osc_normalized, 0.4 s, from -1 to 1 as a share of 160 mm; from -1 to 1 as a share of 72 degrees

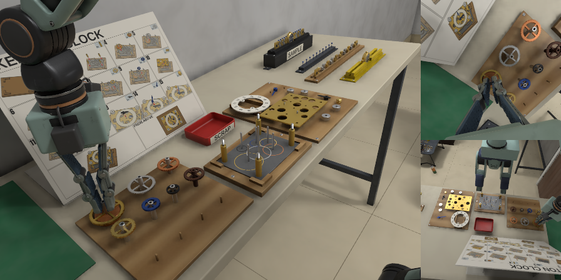R 560 296 44, 0 0 -100, -62 -79 0, 8. Base. Camera 130 451 396, 60 -60 -53, -75 -65 -11

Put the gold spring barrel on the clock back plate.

[-0.093, -0.210, 0.242, 0.000, 0.000, 0.000, 0.92, 0.000, 0.000, 0.000]
